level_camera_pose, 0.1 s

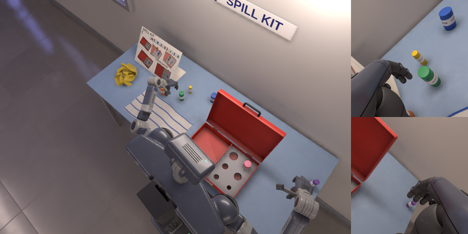R 498 1162 207, 0 100 0, 57 0 82, 70, tips 15 4 124, 21 89 126, 4 89 125, -12 90 122, -28 92 108. L -88 1426 939, 0 100 0, -75 0 -66, 76, tips 15 -1 124, 24 -92 126, 6 -92 125, -10 -40 66, -21 -39 59. Base. Camera 2393, -4 89 46, 100 4 0
R625790302500600500557500582070t500500500i500500500m500500500r500500500l500500500 L478857485500600500425500434076t500500500i500500500m500500500r500500500l500500500 B500500500

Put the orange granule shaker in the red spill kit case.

L470856495500600501428500430076l500500499
